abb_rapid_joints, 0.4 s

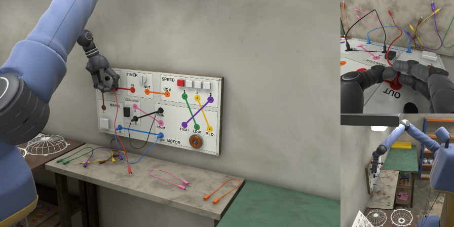R joints 130 -9 -129 83 -72 30 76, 827 101 1156, 21 -33 -92, -4 94 -35, 0, tips 0 -12 160, 15 1 160, -15 14 162. Torso joints 700. Base. Camera -398 -933 1526, 83 48 -29, 50 -87 -1
MoveAbsJ [129.8,-9.3,-128.5,82.8,-72.4,30.3,75.7], vmax, fine, tool0;
g_MoveTo 0.0;
Set_thumb [0.0,-11.5,159.9];
Set_index [15.2,0.6,159.6];
Set_middle [-15.2,13.7,161.6];
Set_torso [699.6];
Set_base [0.0,0.0,0.0];

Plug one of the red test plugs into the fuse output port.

MoveAbsJ [129.4,-10.0,-129.6,80.4,-72.1,30.6,74.0], vmax, fine, tool0;
g_MoveTo 0.5;
Set_thumb [0.0,13.5,139.9];
Set_index [15.2,-16.2,146.5];
Set_middle [-15.2,-10.2,146.9];
Set_base [-0.1,0.0,0.0];
